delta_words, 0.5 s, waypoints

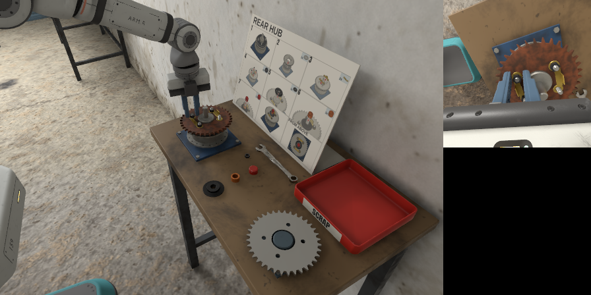R -109 507 761, 0 100 0, 96 0 27, 18. Base. Camera 605, -3 65 76, 100 4 0

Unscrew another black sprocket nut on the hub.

R right 4 down 1 near 2 cw 67
